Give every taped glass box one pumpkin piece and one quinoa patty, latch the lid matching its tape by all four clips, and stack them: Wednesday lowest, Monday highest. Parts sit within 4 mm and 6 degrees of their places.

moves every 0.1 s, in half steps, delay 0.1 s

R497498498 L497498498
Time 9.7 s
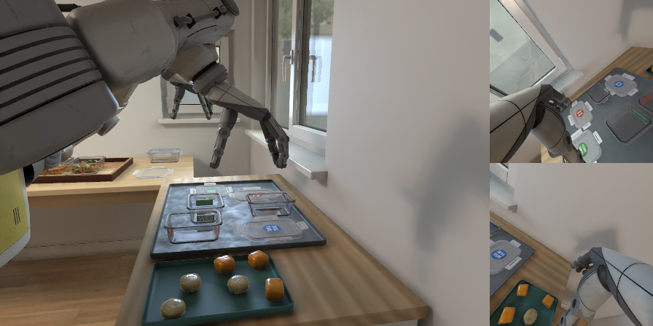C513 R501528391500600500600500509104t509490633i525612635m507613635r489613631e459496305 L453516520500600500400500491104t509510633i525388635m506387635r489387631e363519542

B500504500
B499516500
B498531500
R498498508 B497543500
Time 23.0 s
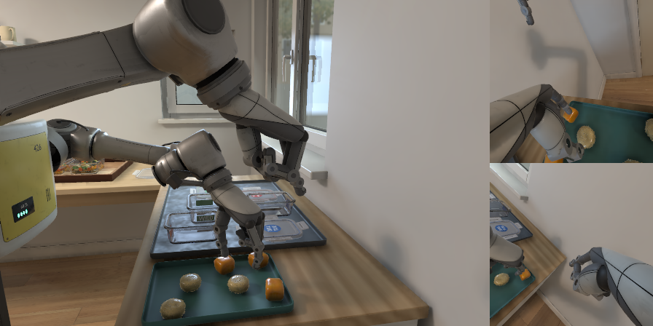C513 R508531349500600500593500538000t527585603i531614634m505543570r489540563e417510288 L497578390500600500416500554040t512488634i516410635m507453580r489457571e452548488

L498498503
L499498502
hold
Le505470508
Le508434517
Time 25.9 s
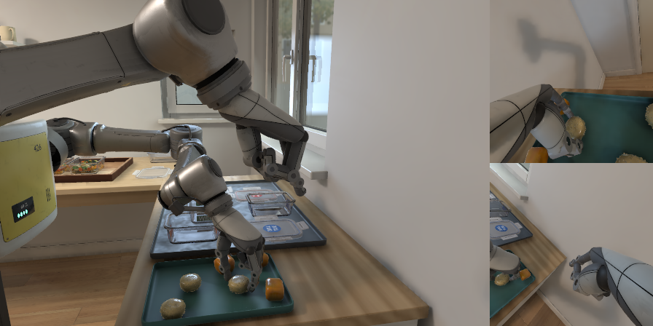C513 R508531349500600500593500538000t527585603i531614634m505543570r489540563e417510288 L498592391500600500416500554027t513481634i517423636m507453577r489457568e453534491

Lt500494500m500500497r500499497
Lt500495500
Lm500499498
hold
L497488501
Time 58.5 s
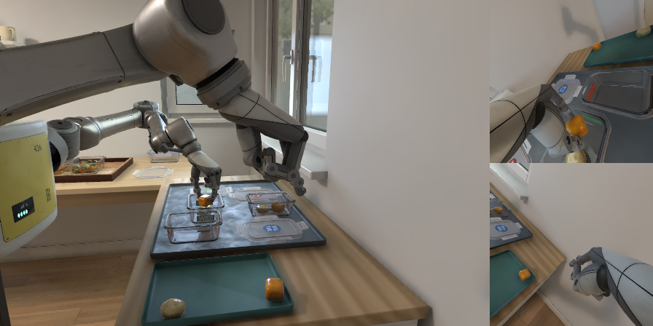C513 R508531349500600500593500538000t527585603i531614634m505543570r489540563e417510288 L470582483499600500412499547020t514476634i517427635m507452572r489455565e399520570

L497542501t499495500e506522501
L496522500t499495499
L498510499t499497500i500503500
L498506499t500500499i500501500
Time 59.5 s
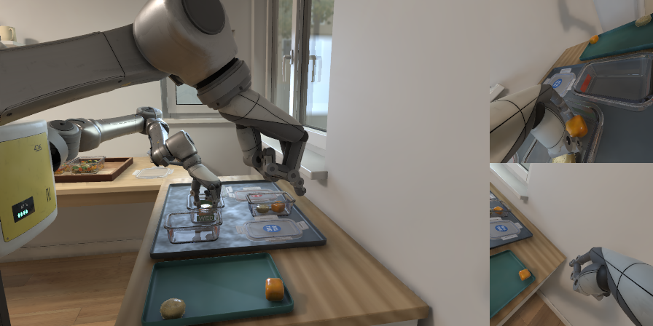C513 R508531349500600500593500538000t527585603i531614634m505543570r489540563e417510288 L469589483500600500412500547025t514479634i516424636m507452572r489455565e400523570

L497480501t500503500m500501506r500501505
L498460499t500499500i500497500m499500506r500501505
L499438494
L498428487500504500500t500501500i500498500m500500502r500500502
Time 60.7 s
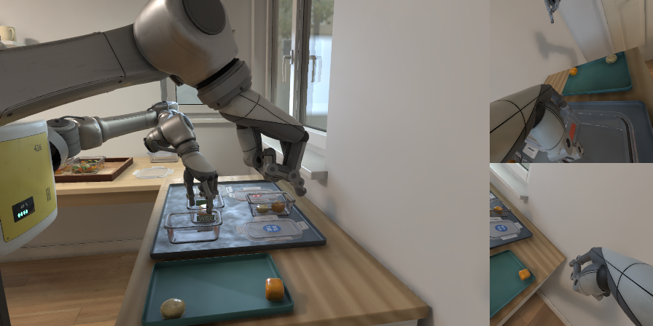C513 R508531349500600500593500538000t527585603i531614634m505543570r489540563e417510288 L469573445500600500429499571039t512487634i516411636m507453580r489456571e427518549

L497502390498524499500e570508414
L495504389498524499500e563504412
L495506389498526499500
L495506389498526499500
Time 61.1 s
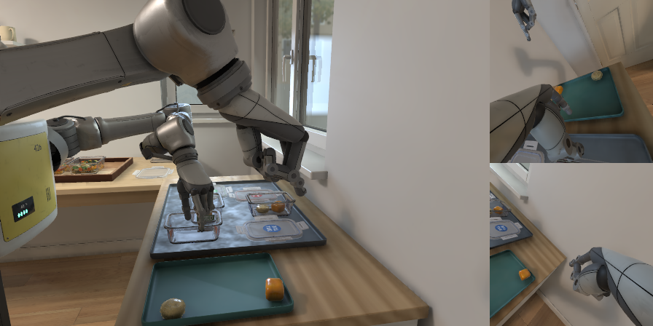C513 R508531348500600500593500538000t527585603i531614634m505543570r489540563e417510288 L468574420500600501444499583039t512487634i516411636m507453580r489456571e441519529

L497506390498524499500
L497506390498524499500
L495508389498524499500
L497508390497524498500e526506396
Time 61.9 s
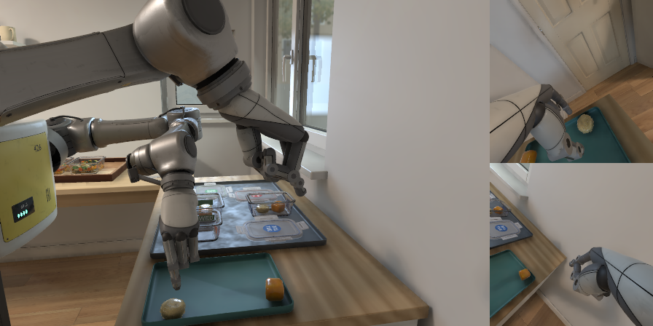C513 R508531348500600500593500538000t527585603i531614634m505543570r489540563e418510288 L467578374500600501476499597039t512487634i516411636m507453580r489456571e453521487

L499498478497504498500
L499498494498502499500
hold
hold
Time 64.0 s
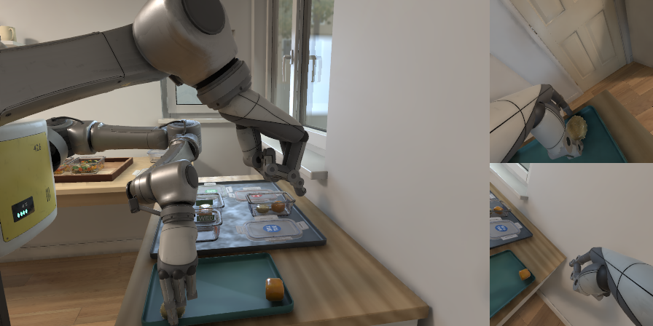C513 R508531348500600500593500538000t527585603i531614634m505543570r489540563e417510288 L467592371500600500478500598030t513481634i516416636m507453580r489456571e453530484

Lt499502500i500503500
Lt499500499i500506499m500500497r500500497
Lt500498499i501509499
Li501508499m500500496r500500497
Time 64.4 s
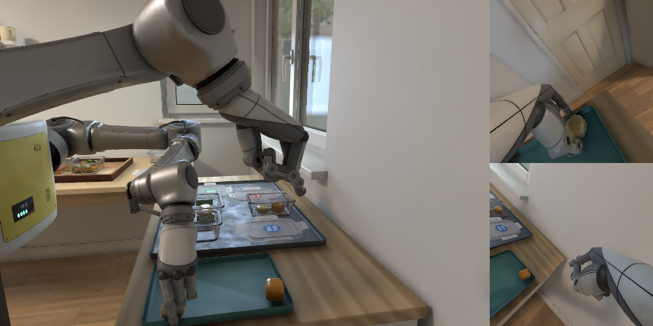C513 R508531348500600500593500538000t527585603i531614634m505543570r489540563e417510288 L467592371500600500478500598029t513481634i516417635m507453578r489456569e453530484

L498484503t500496500i501506500m500500497r500500497
L499464506t500496500m500500497
L498450522500506500500t500495500i500504500m500500497r500499498
L498444546499512502500t500494499i500504499r500499498
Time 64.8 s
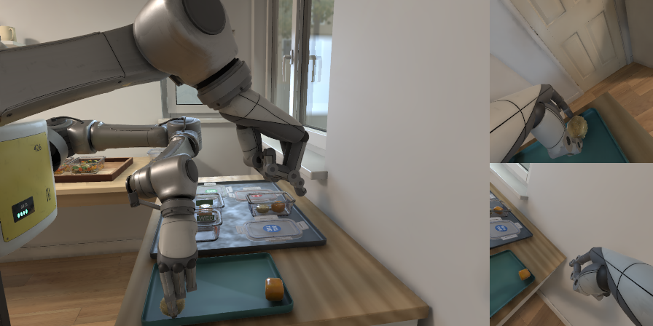C513 R508531348500600500593500538000t527585603i531614634m505543570r489540563e418510288 L468586373500600500480500598027t514480634i517421636m507453574r489456566e453526486

L500454575499520502500t500494499i500505499
L503468598500526500500t500495499
L502478607500528500500
L501480609500528500500
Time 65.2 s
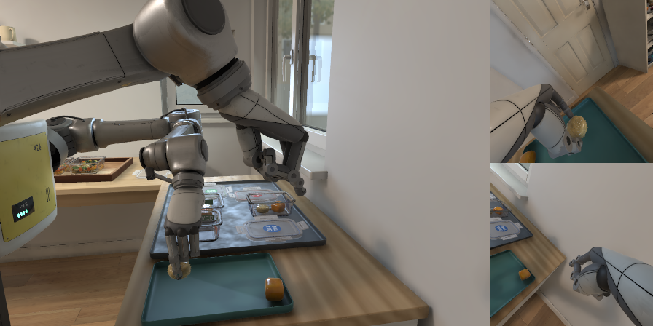C513 R508531349500600500593500538000t527585603i531614634m505543570r489540563e418510288 L468579389501600499494501600025t514479634i516421635m507453573r489455564e452522498

L500482610502528501500e476496584
L502482612502528501500e474498576
L502482612502528501500e472508577
L503482610501528503500e470512571
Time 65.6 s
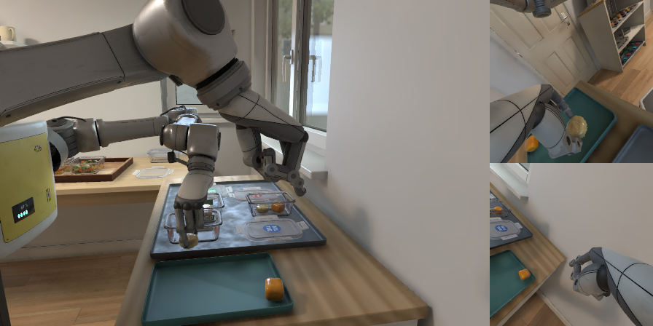C513 R508531348500600500593500538000t527585603i531614634m505543570r489540563e417510288 L469575415501600499517501599025t514479634i516421635m507453573r489455564e445522522

L502482612501530503500e472510560
L502484612502530501500e471510555
L503486610502528501500e467506553
L502494607502528501500e469506547
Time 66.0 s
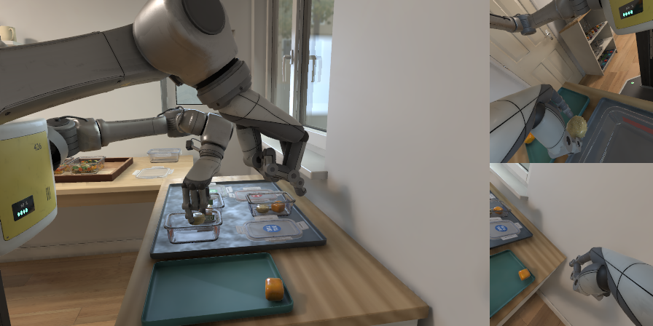C513 R508532348500600500593500538000t527585603i531614634m505543570r489540563e417511288 L470572438501600499537501593025t514478634i516421635m507453573r489455564e437523536

L502496588502524501500e476506535
L502496562503516502500e485506521
L500500535503508502500
L501500514502504501500
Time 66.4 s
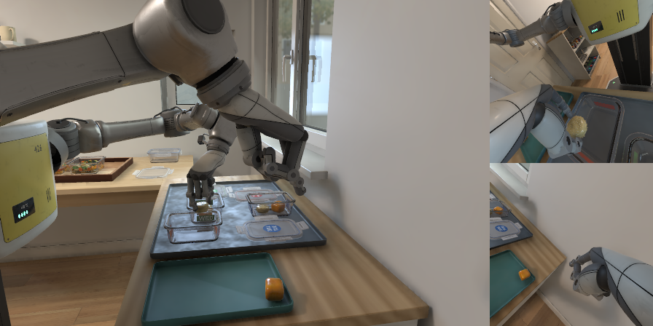C513 R507531349500600500593500538000t527585603i531614634m505543570r489540563e417511288 L470571452500600499548500588025t514479634i516421635m507453573r489455564e433524542

hold
hold
L496498502
hold
L497504501
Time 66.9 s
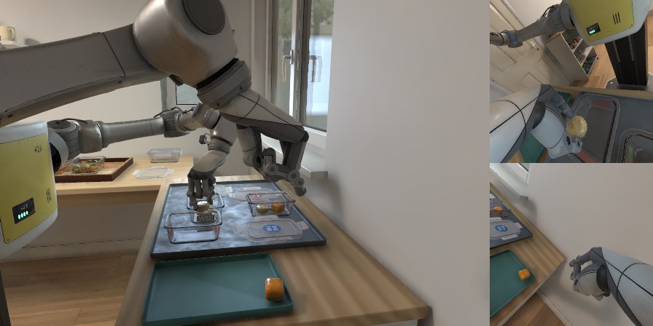C513 R508531349500600500593500538000t527585603i531614634m505543570r489540563e418511288 L470571453500600500549500587025t514479634i516421635m507453573r489455564e433524542

L497518501
L496538502
L496558502
L496566502
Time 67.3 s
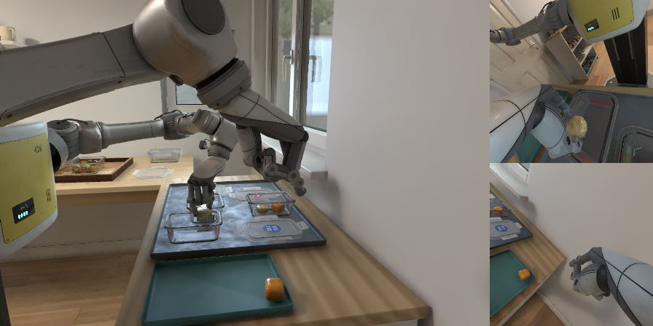C513 R508531348500600500593500538000t527585603i531614634m505543570r489540563e418511288 L470577453500600500549500587025t514479634i516421635m507453573r489455564e433526542

L497562501e503530499
L497548501
L499526502
L499510502t500497500i500503500
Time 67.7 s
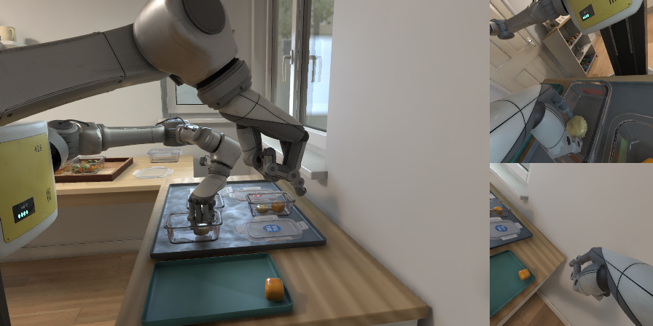C513 R508531349500600500593500538000t527585603i531614634m505543570r489540563e417511288 L470590453500600500549500587025t514479634i516421635m507453573r489455564e433533542

L499506502t500499500i500501500
L497506501t500501500i500499500
hold
Li500498500
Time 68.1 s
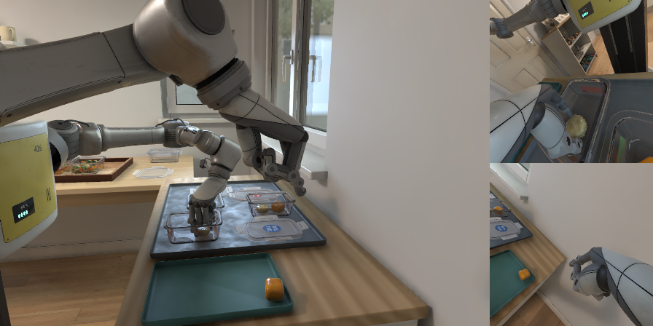C513 R508531349500600500593500538000t527585603i531614634m505543570r489540563e417511288 L470591453500600500549500587028t513481634i516420635m507453573r489455564e433534542

Lt500501500i500498500
Lt499504500i500496500
Lt499505500i500495500m500500503r500501503
L498482503m500500505r500501505
L499462502t500501500m500500506r500501505
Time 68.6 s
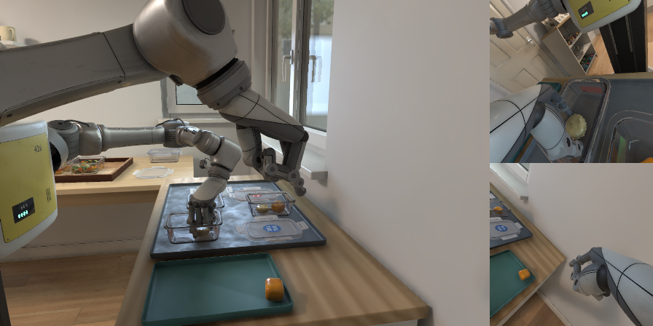C513 R508531349500600500593500538000t527585603i531614634m505543570r489540563e417511288 L470590453500600500549500587035t513485634i516415635m507453575r489456567e433534542

L500434500500498500500i500499500r500500503
L500416496500496500500m500500502r500500502
L507428485500486500500m500500501e506456490
L516458474502476501500e508470486
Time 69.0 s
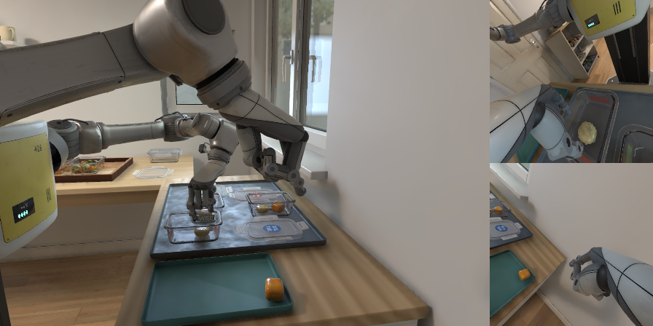C513 R507531349500600500593500538000t527585603i531614634m505543570r489540563e417510288 L471575451500600500545500589035t513485634i516414635m507453579r489456571e433526542

L524480465500468500500e513488482
L527494460500464500500e514496481
L526500457498462499500e510490483
L526500457498462499500
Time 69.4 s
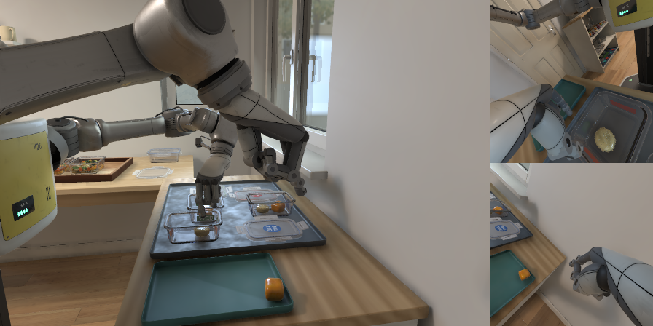C513 R508532348500600500593500538000t527585603i531614634m505543570r489540563e417510288 L477573443499600500520500598035t513485634i516414635m507453580r489456571e436522538

L526498457498462499500
L527498456499462497500
L526502457499462497500
L526500457499462497500
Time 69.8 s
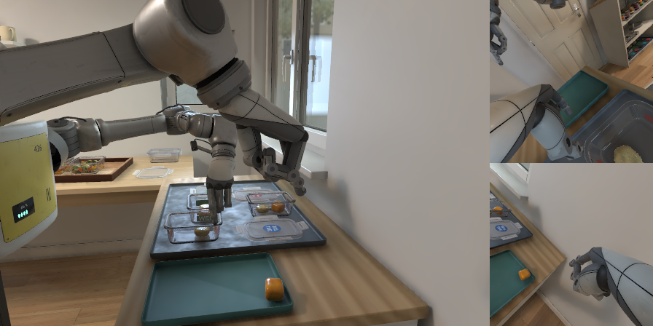C513 R508531348500600500593500538000t527585603i531614634m505543570r489540563e417510288 L483573433499600501492499600035t513485634i516414635m507453580r489456571e439520533

L526502457498462499500
L526502457498460499500
L526502457499460497500
L527502456499462497500
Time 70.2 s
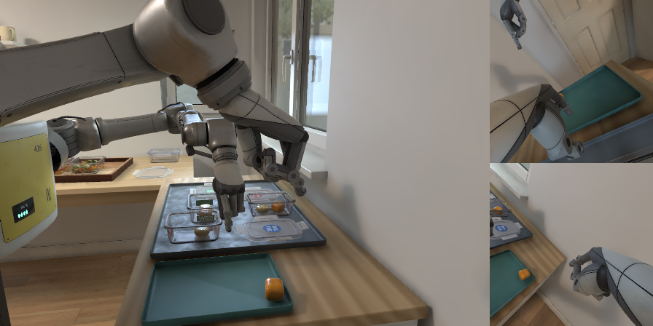C513 R508531348500600500593500538000t527585603i531614634m505543570r489540563e417510288 L489573425499600500467499595035t513485634i516414635m507453580r489456571e441518528

L527502456499462497500
L528502458499462497500
L528502458499462497500
L526502457501460498500e521502443
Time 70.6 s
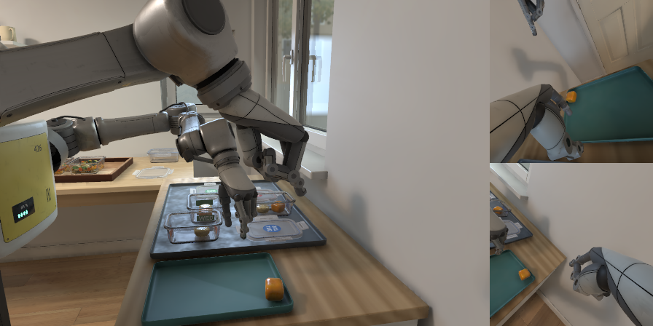C513 R508531348500600500593500538000t527585603i531614634m505543570r489540563e417510288 L496574414499600500440499580035t513485634i516414635m507453580r489456571e446518517

L527502456501460498500e520502442
L527502456499462497500e519508439
L526502457499462497500
L528500458499462497500
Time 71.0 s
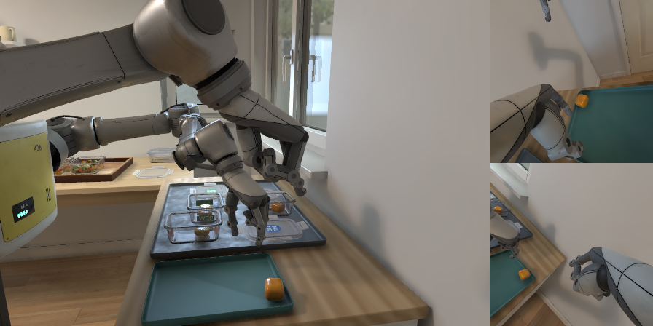C513 R508531348500600500593500538000t527585603i531614634m505543570r489540563e417510288 L502575405499600500419499559035t513485634i516414635m507453580r489456571e450518504

L528502458501462498500
L526502457500462500500
L526502457499462497500
L526500457499462497500
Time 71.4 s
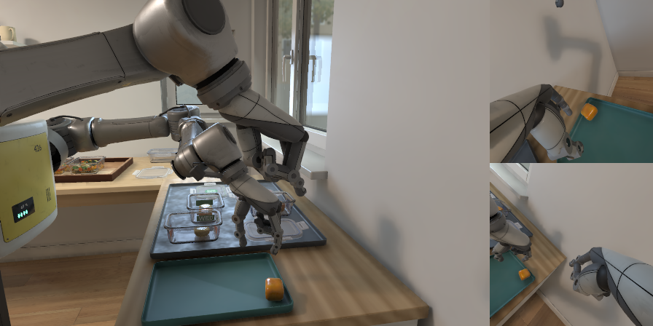C513 R508531348500600500593500538000t527585603i531614634m505543570r489540563e417510288 L508575396499600500407499538035t513485634i516414635m507453580r489456571e452519493

L526502457501460498500
L526502457501462498500e496500408
L520500468501470498500
L513500480501480498500
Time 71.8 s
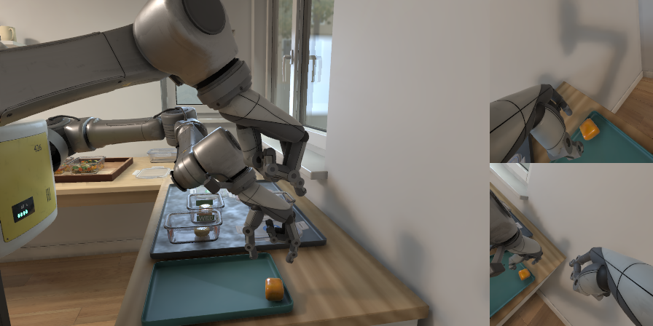C513 R508531348500600500593500538000t527585603i531614634m505543570r489540563e417510288 L515576386499600500400499509035t513485634i516414635m507453580r489456571e452519472

L506500490499488497500
hold
L497498501
L497498501500500500500
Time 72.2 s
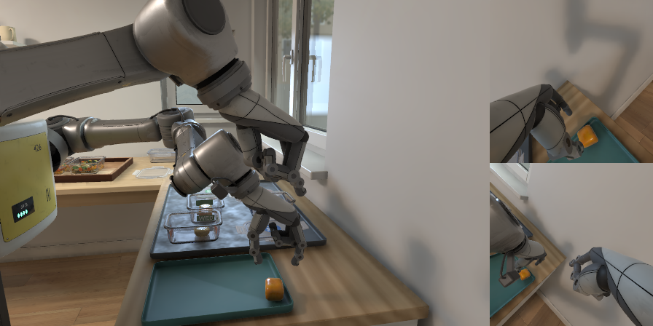C513 R508531349500600500593500538000t527585603i531614634m505543570r489540563e418510288 L516576385500600500400500503035t513485634i516414635m507453580r489456571e452520468

hold
hold
L496514502
L496532502
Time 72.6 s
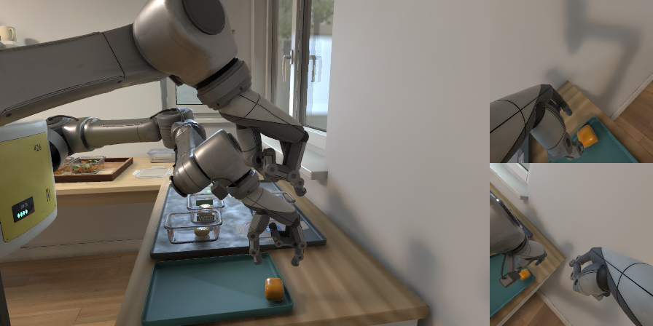C513 R508531348500600500593500538000t527585603i531614634m505543570r489540563e417510288 L516577385500600500400500503035t513485634i516414635m507453580r489456571e452521468

L496550502
L498554503
L496542502
L497522501i500502500
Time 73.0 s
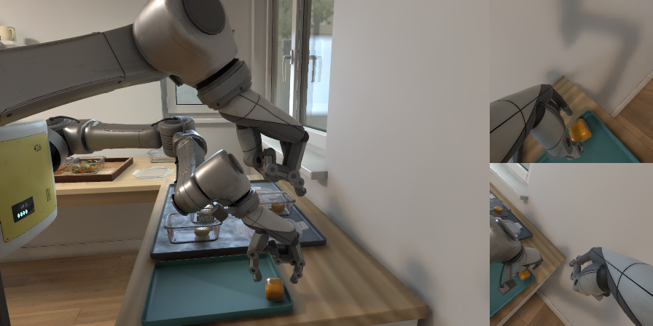C513 R508531348500600500593500538000t527585603i531614634m505543570r489540563e417510288 L516588385500600500400500503035t513485634i516414635m507453580r489456571e452527468

L497510501t500496500i500505500
L499506502t501493500i500508500
Lt501490500i500510500
L498498503t501491500i500511500
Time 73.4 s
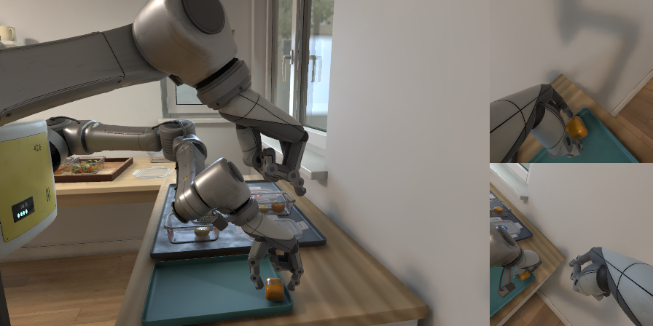C513 R508531348500600500593500538000t527585603i531614634m505543570r489540563e417510288 L516590385500600500400500503025t514478634i516422635m507453580r489456571e452529468

Lt501492500i500511500
Lt500501500i501501500
L496494502t499498499i501505498m500500499r500500499
L496480502t500498499m500500497r500500497
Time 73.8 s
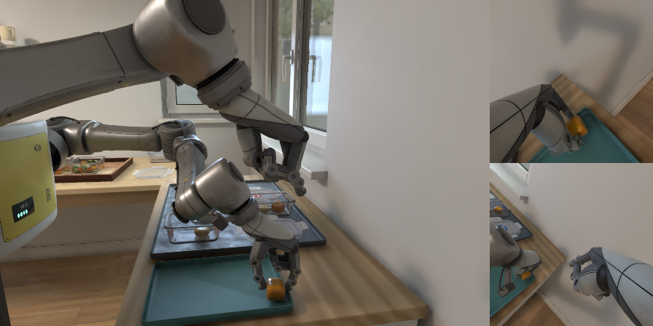C513 R508531348500600500593500538000t527585603i531614634m505543570r489540563e417510288 L516590385500600500400500503020t514476634i516426635m507453579r489456571e452529468

L496462502t500494499i500506499m500500496e498474499
L488450512500508500500r500500497
L479448522500518500500m500500497r500500497
L472462534500526500500t500495499m500500497r500499497
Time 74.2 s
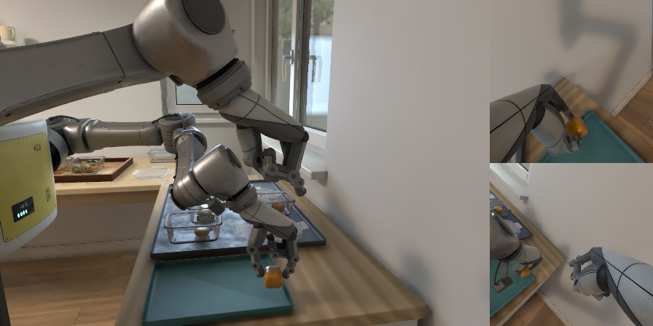C513 R508531348500600500593500538000t527585603i531614634m505543570r489540563e417510288 L514581387500600500400500509019t514475634i516427635m507453575r489456567e452522473

L462478542500532500500
L458488545500536500500
L458490545501538503500
L458490545501538503500
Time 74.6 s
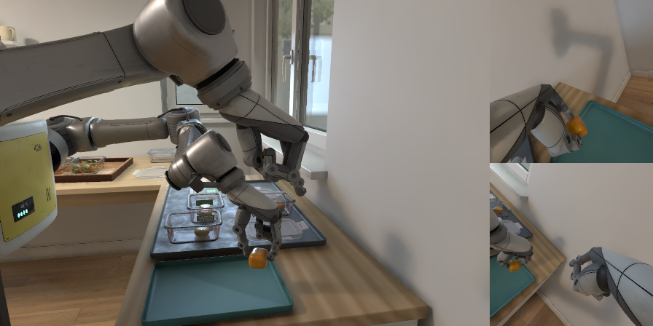C513 R508531349500600500593500538000t527585603i531614634m505543570r489540563e417510288 L506577396501600500406500534019t514475634i516427635m507453573r489455565e453520490

L458490545499538502500e490490574
L459490548499536502500
L459490548499536502500
L458488545499538502500
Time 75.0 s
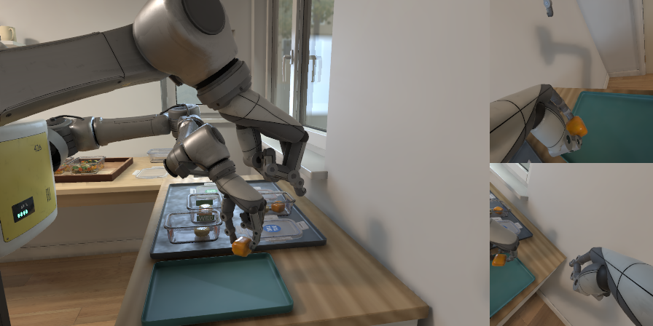C513 R508531349500600500593500538000t527585603i531614634m505543570r489540563e417510288 L497575405501600500419501558019t514475634i516427635m507453573r489455565e450518506

L458490545501538503500
L460490546502536501500
L460490546500536500500
L457490547499538502500
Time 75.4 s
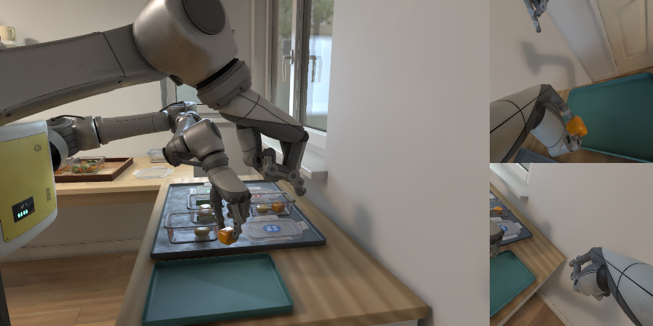C513 R508531348500600500593500538000t527585603i531614634m505543570r489540563e417510288 L489574415501600500437501578019t514475634i516427635m507453573r489455565e445516519

L457490547501538503500
L460490546501538503500
L460490546499536502500
L458490545499536502500e474488543
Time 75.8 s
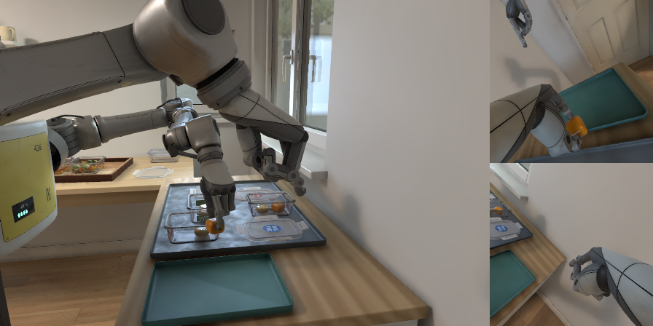C513 R508531348500600500593500538000t527585603i531614634m505543570r489540563e417510288 L480572424501600500461500592019t514475634i516427635m507453573r489455565e439514530

L458490545501538503500
L458488545502538501500
L458490545502538501500
L458492545501538503500
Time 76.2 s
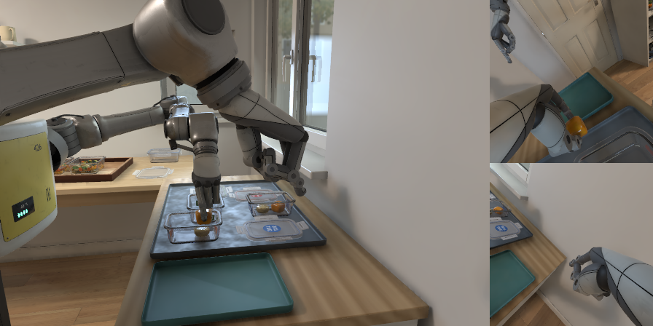C513 R508531348500600500593500538000t527585603i531614634m505543570r489540563e417510288 L472570433501600500488500599019t514475634i516427635m507453573r489455565e434512538

L460494546501536503500
L460496546499536502500
L458496545499538502500
L458498545501538503500
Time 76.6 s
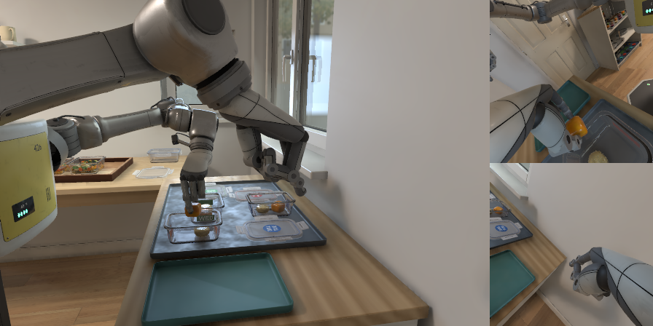C513 R508531349500600500593500538000t527585603i531614634m505543570r489540563e417510288 L463569443501600499515500599019t514475634i516427635m507453573r489455565e429515545

L461500544502536501500e488510516
L470500533502528501500e490504513
L479498522501518503500
L488498512501510503500
